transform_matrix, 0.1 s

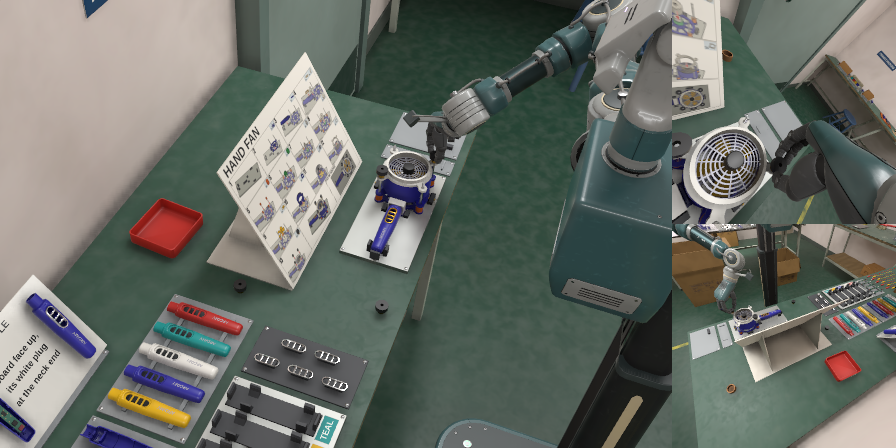R 375 -408 856, -2 -2 -100, 43 -90 1, 17, tips 14 30 124, 24 64 125, 6 61 125, -10 42 56, -22 42 50. Base. Camera 184 906 1963, 21 -66 -72, -94 -35 5
matrix: 0.904 0.426 -0.021 0.375 0.426 -0.905 -0.018 -0.408 -0.027 0.007 -1.000 0.856; gripper: 0.017; thumb: 0.014 0.030 0.124; index: 0.024 0.064 0.125; middle: 0.006 0.061 0.125; ring: -0.010 0.042 0.056; little: -0.022 0.042 0.050
base: 0.000 0.000 0.000

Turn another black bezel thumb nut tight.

matrix: 0.999 -0.032 -0.026 0.376 -0.033 -0.999 -0.024 -0.408 -0.025 0.025 -0.999 0.857; gripper: 0.002; thumb: 0.017 0.043 0.120; index: 0.022 0.058 0.123; middle: 0.006 0.055 0.122; ring: -0.010 0.041 0.057; little: -0.021 0.042 0.051
